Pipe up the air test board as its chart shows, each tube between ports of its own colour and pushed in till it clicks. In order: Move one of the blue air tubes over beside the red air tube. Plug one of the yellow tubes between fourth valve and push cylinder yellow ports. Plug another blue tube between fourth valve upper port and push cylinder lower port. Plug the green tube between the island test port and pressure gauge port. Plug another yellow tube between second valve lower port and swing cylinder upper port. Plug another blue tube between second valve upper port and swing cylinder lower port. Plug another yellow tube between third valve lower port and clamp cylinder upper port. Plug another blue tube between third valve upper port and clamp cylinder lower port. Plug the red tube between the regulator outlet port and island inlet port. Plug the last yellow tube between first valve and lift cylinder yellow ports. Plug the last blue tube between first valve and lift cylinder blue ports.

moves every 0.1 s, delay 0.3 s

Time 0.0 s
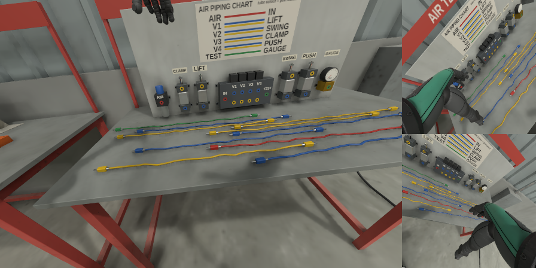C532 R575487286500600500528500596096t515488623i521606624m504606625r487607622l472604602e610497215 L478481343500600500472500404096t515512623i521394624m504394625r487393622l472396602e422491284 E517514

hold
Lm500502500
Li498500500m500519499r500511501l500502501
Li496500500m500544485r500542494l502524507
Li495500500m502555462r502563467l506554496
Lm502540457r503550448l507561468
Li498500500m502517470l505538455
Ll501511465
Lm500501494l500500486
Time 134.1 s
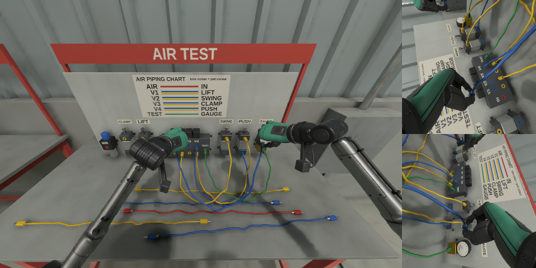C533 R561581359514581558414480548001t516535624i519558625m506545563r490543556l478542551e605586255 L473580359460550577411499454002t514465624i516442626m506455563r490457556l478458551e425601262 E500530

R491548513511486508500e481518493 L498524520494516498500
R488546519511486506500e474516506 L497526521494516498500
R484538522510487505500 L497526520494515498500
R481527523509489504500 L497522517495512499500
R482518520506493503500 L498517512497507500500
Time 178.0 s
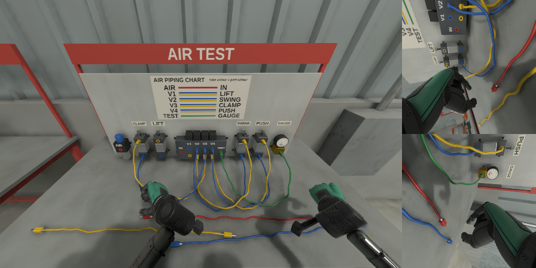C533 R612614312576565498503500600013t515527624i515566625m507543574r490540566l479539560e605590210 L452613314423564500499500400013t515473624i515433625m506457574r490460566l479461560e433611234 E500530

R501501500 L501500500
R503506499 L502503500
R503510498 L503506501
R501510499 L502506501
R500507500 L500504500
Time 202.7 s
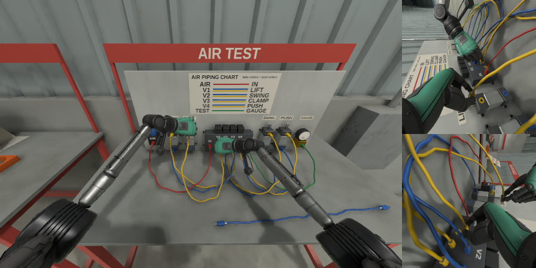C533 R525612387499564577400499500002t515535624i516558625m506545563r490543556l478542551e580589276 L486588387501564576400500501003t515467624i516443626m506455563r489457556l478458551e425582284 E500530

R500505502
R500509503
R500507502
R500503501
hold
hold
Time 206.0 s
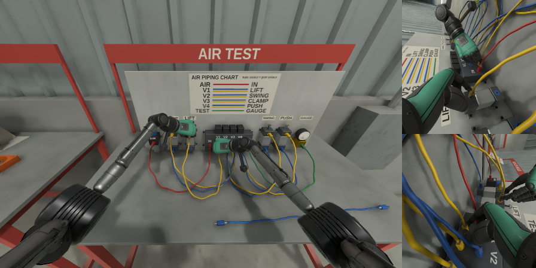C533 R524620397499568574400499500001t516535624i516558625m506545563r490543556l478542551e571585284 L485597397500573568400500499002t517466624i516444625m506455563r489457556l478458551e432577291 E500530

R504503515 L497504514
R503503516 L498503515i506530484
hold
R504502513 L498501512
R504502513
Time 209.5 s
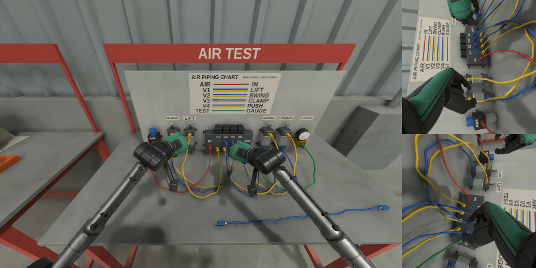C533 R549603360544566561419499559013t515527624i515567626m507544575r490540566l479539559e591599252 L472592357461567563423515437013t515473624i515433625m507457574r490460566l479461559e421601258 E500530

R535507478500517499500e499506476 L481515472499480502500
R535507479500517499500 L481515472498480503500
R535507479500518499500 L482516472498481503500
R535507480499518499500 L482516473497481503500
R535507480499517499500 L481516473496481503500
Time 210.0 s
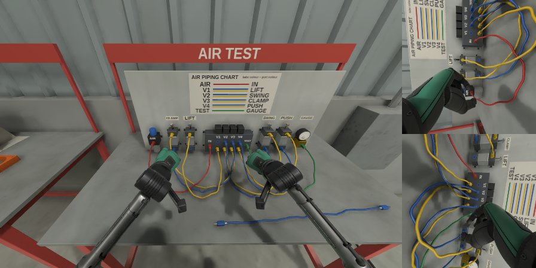C533 R568606348560566545440499580013t515527624i515567626m507544575r490540566l479539559e592601239 L461599341441566546449514415013t515473624i515433625m507457574r490460566l479461559e424607246 E500530

R535507480500517499500 L481515473496481503500
R536508479500518499500 L481515473495481503500
R535507479500517499500 L481515473495481502500
R534507480500517499500 L481516474494481502500
R531506483500515499500 L483514477494483502500e516504484
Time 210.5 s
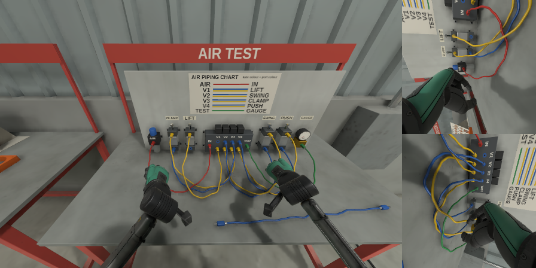C533 R586610337572565525468500595013t515527624i515567626m507544575r490540566l479539559e592602229 L451607326427565521479508403013t515473624i515433625m507457574r490460566l479461559e427609237 E500530

R526505486500513499500 L486512481495486501500e518504484
R518503490500509499500 L491508486496491501500e512502489
R508502495 L496504494498496501500
L499501499
hold
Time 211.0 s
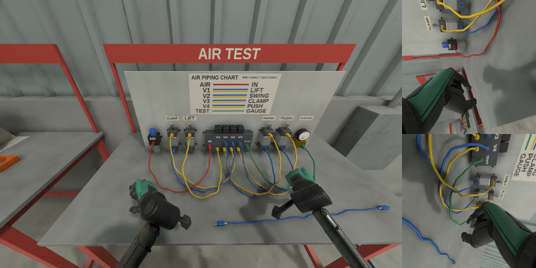C533 R601613328576564508490499600013t515527624i515567626m507544575r490540566l479539559e591603223 L443613315424565497505501400013t515473624i515433625m507457574r490460566l479461559e432611231 E500530

hold
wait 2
B500496500
B499490500
B499482500
B499474500
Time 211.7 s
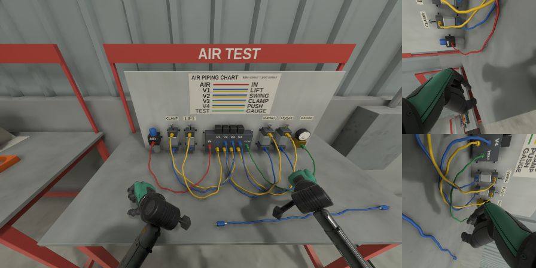C533 R602613327576564506492500600013t515527624i515567626m507544575r490540566l479539559e591603223 L442613314424565495506500400013t515473624i515433625m507457574r490460566l479461559e433611230 E500530

B498467500
B497462500
B497457500
B498452499
B497448499
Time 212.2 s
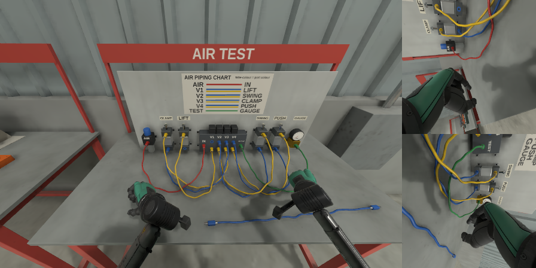C533 R602613327577564506492500600013t515527624i515567626m507544575r490540566l479539559e591603223 L442614314424565495506500400013t515473624i515433625m507457574r490460566l479461559e433611229 E500530

B497446500
B497445500
B497445500
B497446500
B497449500
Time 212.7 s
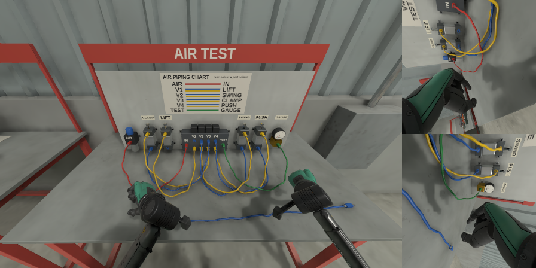C533 R602613327577564506492500600013t515527624i515567626m507544575r490540566l479539559e591603222 L442613314424565495506500400013t515473624i515433625m507457574r490460566l479461559e433611229 E500530

B497452499
B497456499
B498462500
B498468500
B498475500
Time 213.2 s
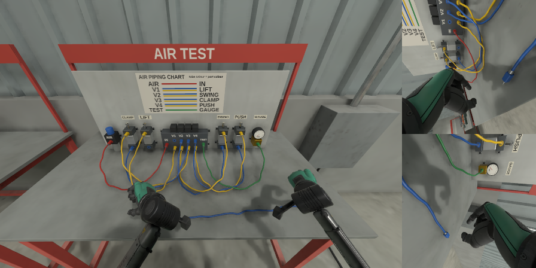C533 R601613327576564506492500600013t515527624i515567626m507544575r490540566l479539559e590603222 L442613314424564495506500400013t515473624i515433625m507457574r490460566l479461559e432611230 E500530

B499482500
B500490500
hold
hold
hold
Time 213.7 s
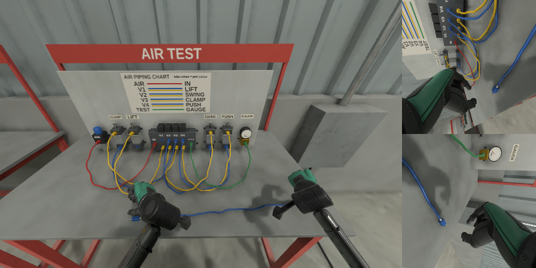C533 R601613327576564506492500600013t515527624i515567626m507544575r490540566l479539559e590603223 L442613314424564495506500400013t515473624i515433625m507457574r490460566l479461559e432611230 E500530

hold
hold
R500508498 L500509497
R498515497 L499518495
R498518497 L498522496
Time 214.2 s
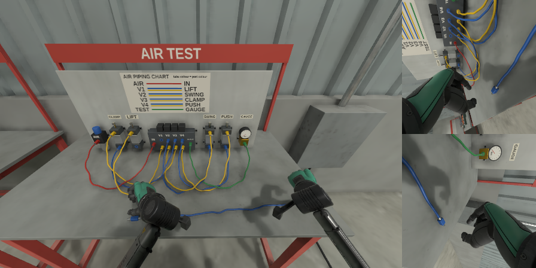C533 R602613327577564506492500600013t515527624i515567626m507544575r490540566l479539559e591603223 L442613314424565495506500400013t515473624i515433625m507457574r490460566l479461559e433611230 E500530

R499516499 L499520498
R500513500 L500517499
R500509500 L500511500
L500506500
R500501500
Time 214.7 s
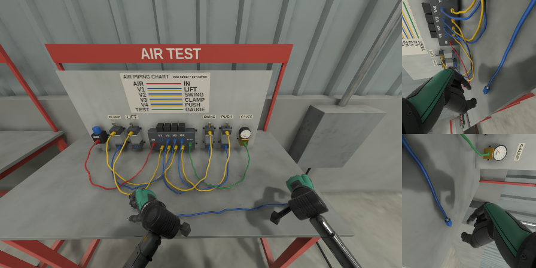C533 R601621326577564506492500600013t515527624i515567626m507544575r490540566l479539559e590603220 L442622312424565495506500400013t515473624i515433625m507457574r490460566l479461559e431611225 E500530

hold
hold
hold
R500514501 L498510504500499500500
R499527502500501500500t499502500i500496500 L496520507t500498500i500503500
R499529501t500505500i501494500 L496522505t500496500i500505500
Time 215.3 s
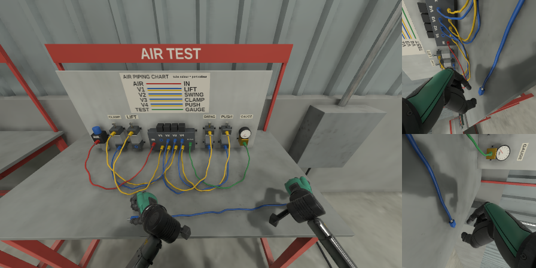C533 R601622326577564506492500600013t515527624i515567626m507544575r490540566l479539559e589603219 L442625312424565495506500400013t515473624i515433625m507457574r490460566l479461559e431611224 E500530

R499521501i501493500 L498517502t500496500i500505500
R500511500t500504500i501493500 L499509500t500496500i501505500
Rt500504500i501494500 L500502500t500496500i501505500
Rt500504500i500498499 Li501505500
R500500500t501506498i501492497m500500499r500500499 Lt500496500i501506500
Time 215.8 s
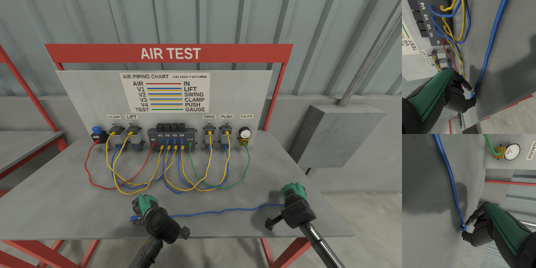C533 R601633327577564505493500600007t515531624i516561626m507544575r490540566l479539559e587604218 L441633314424564494507500400008t515469624i515437625m507457574r490460566l479461559e431611224 E500530

Rt501514495i502485494m500500497r500500497l500500498 Lt500496499i500506498
Rt502519492i504479491 Lt501489496i502512495m500500498r500500498l500500498
R500498500t502519493m500500497r500500497l501500497 L500499500t501486495i502514494m500500497r500500497l501500497
R498490500500499501500m500500497r500500497 L501493503500502500500t501492497i502508497m500500497
R496482500500497501500t504518494i496480492m500500497l501501498 L502485508501505499500i501507498m500500497r500500497l501499497
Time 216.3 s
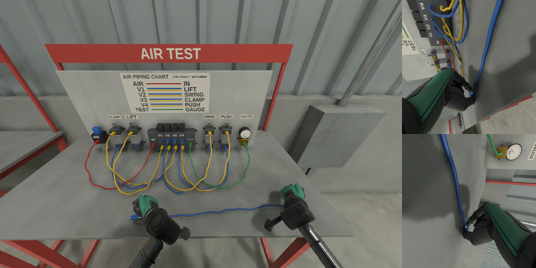C533 R601634327577564505493500600003t515533624i516557625m507544573r490540565l479540559e587604218 L441633314424565495507500400003t515467625i516441626m507457574r490460566l479461559e431611224 E500530

R496465503502492500500t507514495i494484493m500500497r500500497l500500498 L502476513503510498500m500500497r500500497
R493454505503488501500t509514495i493483492m500500497l500500498 L501469516504514497500m500500497l500500498
R486449509504485501500t510516495i495481491m500500497r500501497l500500498 L500464521504516496500i501508497m500500497r500500497l500500498e480495510
R480451514504484501500t510519494i501482492m500500497r500501497l500501498 L498461527504517496500t501491497i502511496m500500497l500500498
R475457521504483502500t505521493i503483493m500500497l500501498e518491520 L496460533505518496500t501488497i502512496m500500497r500499497l500499498
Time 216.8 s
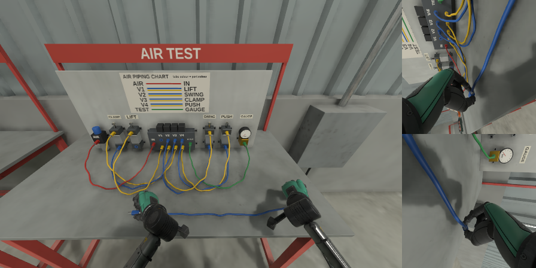C533 R600625328576564511488498599000t511536623i525555626m507544569r490540561l479540555e589603218 L441628317425566501500502400002t515466624i516441625m507456569r490460562l479460555e429610225 E500530

R471462526504483502500t501521492r500501498l500501498e514492527 L495461536505518496500t501486496i502514495m500500497l500499498
R467467528504484502500i501482492m500501498e509494532 L494462537505518495500t502484495i503515494r500499498
R465469529503484502500e505495535 L493463536505518495500t501483494i503518493m500499498r500499498l500499499
R461473526502483502500t500519493r500502499 L492466532505518495500t502482493
R457475523502483502500 L491468529505518496500r500499499
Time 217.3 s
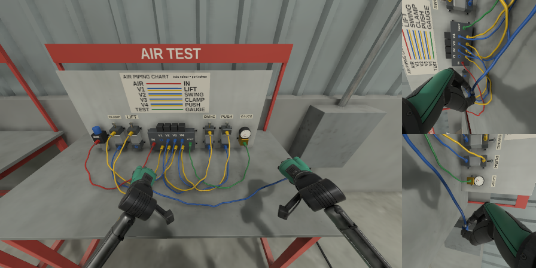C533 R589601338568564536460490591002t519533624i516556625m507544564r490541557l478541552e599598226 L441608333434569528470510405002t515466624i516442625m507456565r490459558l478459552e420608233 E500530

R453478517502483501500 L491471522505518496500i503518492r500499499
R450481512501482501500 L491475516504518495500
R448484507500482501500 L491479510504518495500
R447486503500483501500 L490482505505517495500
R446489500499483500500 L490485501505517495500
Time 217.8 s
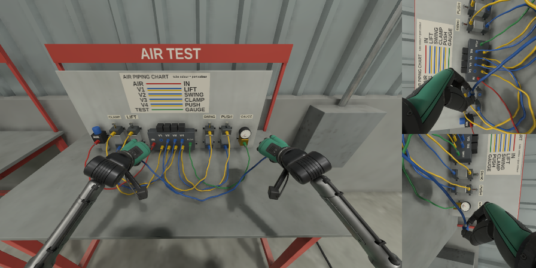C533 R567587351552563557436485575002t519534624i516557626m507545563r490543556l478541551e599596243 L438591350452570553443520421002t515465623i516442625m507455563r490458556l478458551e408601243 E500530

R445490497499482499500t499519493i504480492 L491488498504518495500
R445491495499482499500 L491489495504518495500
R445492494498483498500 L491490494504518496500
R446492493498483497500 L491490493504517496500e483483486
R446492492499483497500t506518494i496480491 L491491493504517495500
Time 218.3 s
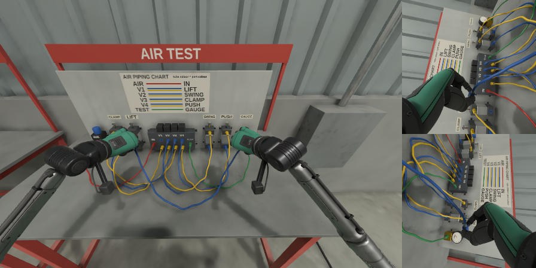C533 R538579353533563570415486552002t518534624i517557626m507545563r490543556l478541551e594594257 L434581353477568569423531445002t515465623i516442625m507455563r490457556l478458551e395591239 E500530

R446493492499484497500 L491492493504518495500
R446493492499484496500t509518493i496480490e471495524 L492492493505518495500
R449493492499484496500 L492492493504517496500
R453494493499485496500t510518493 L493493493503515496500
R463495494499488497500i501481492 L495494494503512497500
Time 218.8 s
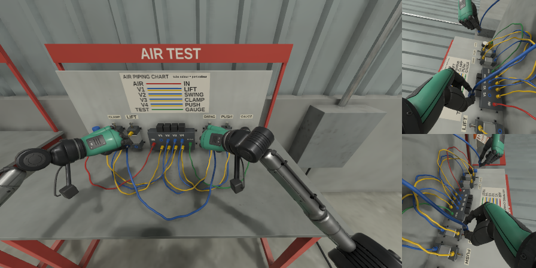C533 R506575349512564576403493521000t512535623i524555626m507545563r490543556l478541551e579592273 L430575349509562578412541477002t515465623i516442625m507455563r490457556l478458551e387584233 E500530

R473496496499492498500t506520493i502483493 L497496496502509497500
R486498497500496499500 L499498498501506499500t502485495i503515494
R495499499500498500500t502520493i501482492 Lt501491497i501509497
L501500499t501493498i501507498
Li501508498
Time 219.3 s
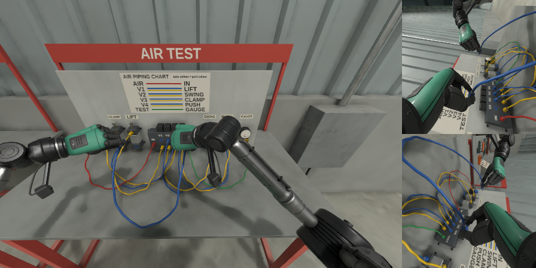C533 R485572346501565576400500501003t520533624i518556626m507545563r490543556l478541551e569588281 L428572346529557577412547499002t515465624i516442625m507455563r490457556l478458551e390587236 E500530

hold
Rt500520493 B504507500
B510520500
B516533500
B521543500
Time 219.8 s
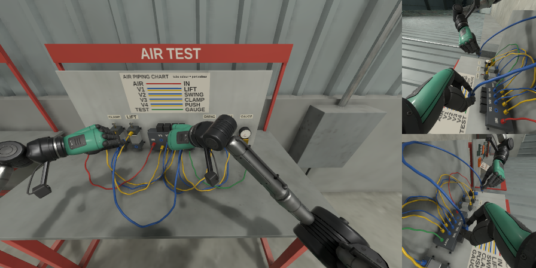C533 R484572346500564576400500500002t520533624i516556625m507545563r490543556l478541551e569588281 L428572346530557577412547500003t515466624i516442625m507455563r490457556l478458551e390587236 E500530

B525551501
B527554501
Rt499519493 B526552500
B523546500
B518536500
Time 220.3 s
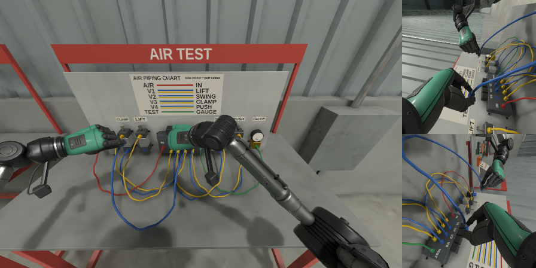C533 R485572346500564576400500500002t519533624i516556625m507545563r490543556l478541551e570588281 L428572346530557577411547500003t515466624i516442625m507455563r490457556l478458551e390587236 E500530

B512524500
hold
hold
hold
hold
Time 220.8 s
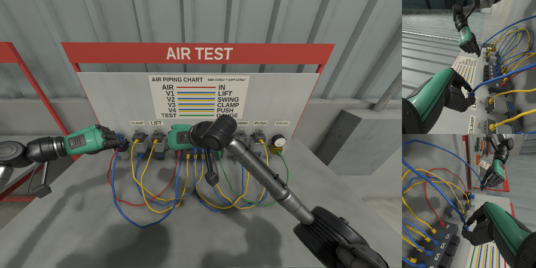C533 R485572346500565576400500500002t517534624i516557626m507545563r490543556l478541551e571588280 L429573346530557576412547500003t515466624i516442625m507455563r490457556l478458551e391587235 E500530

hold
hold
hold
hold
Rt500519493i504480492
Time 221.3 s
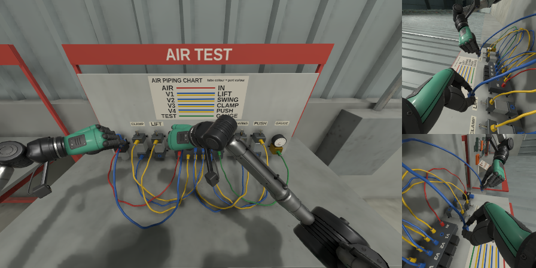C533 R485572346500564576400500500002t517534624i516557626m507545563r490543556l478541551e569588281 L428572346530557577411547500003t515466624i516442625m507455563r490457556l478458551e390587236 E500530

R501501503 L501502504
R500505508 L500507512
R500509515 L500514519
R501513522t508518494i495481491 L502523525
R502517525 L503533524
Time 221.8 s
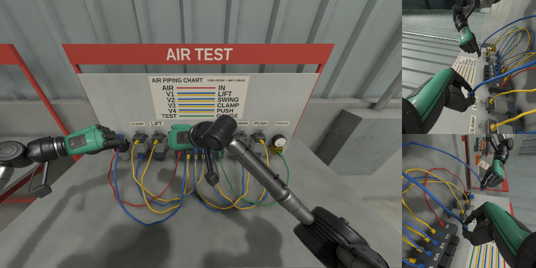C533 R485572347500564577400500500000t513535623i525555626m507545563r490543556l478541551e569588281 L429573348530557577412547500003t515466624i516442625m507455563r490457556l478458551e390587238 E500530

R502521526t511517494 L504541519t502490497i502510496
R501525524i504482492 L505546514t502488497i502512496
R500527522 L506547511t502486496i502513495
R500528521t502521492 L510544513t502492498i501507498e516511508
R500528520 L516540518t502490497i501509497e517509514
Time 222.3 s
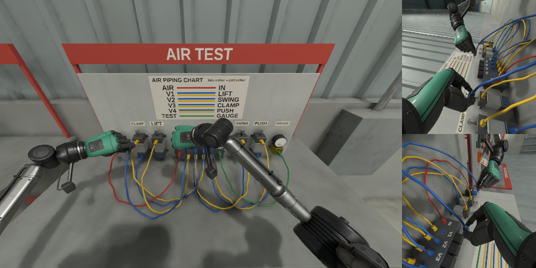C533 R485581359500565576400500500003t517533624i516556626m507545563r490543556l478541551e569588281 L430589358530557576412547500003t515466624i516442625m507455563r490457556l478458551e397592244 E500530

R500526517t501520493i499480491 L519532521t502491497i501508497e517507518
R500523514 L519524521t501489497i502512496e517505519
R501518511t504519493 L517516517t501487496i502514495e514502516
R500512507t506519493i496479490 L513510513t501485495i503516494e510501512
R500507504 L507505508t501491497i502510497
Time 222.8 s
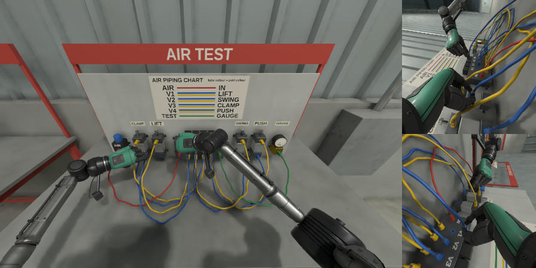C533 R485594369500565576400500500002t517534624i522556626m507545563r490543556l478541551e568589280 L436608366530557576412547500003t515466624i516442625m507455563r490457556l478458551e405596250 E500530

Rt508519493i497479490 L503502503t501492498i501508498
Li501509497
Ri500480491 Lt501491498
Rt503520493i503483493
Rt500520493i500481492
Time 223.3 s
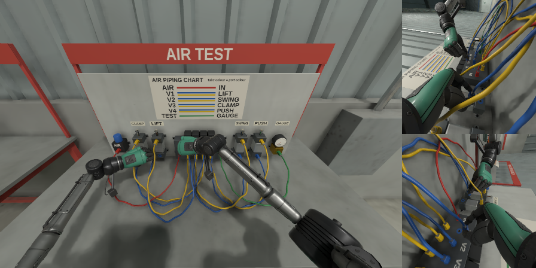C533 R485600372500564576400500500002t516534624i519557626m507545563r490543556l478541551e567589280 L441614372530557576412547500003t515466624i516442626m507455563r490457556l478458551e409597255 E500530

Rt502520493i495478490
Ri501480492
hold
hold
Ri494478489
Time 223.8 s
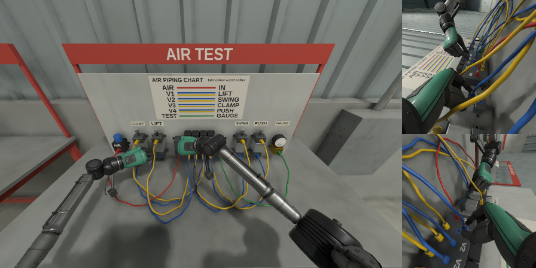C533 R485600372500564576400500500003t519533624i517556626m507545563r490543556l478541551e567589280 L441614372530557577412547500003t515467624i516442625m507455563r490457556l478458551e409597255 E500530

R499500500t506519493i492478489 L499500500
hold
Rt509519492i500479490
R500499499t505520493i501481492
Ri503484493
